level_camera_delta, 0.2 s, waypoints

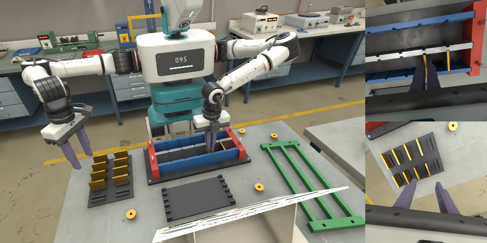R -355 483 471, 0 100 -1, -26 -1 -97, 50. L 88 582 604, 0 100 0, 97 0 25, 5. Base. Camera 1464, -3 59 81, 100 4 0

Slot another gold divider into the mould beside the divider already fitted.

R499500501 L500510500500500500495 B500500500
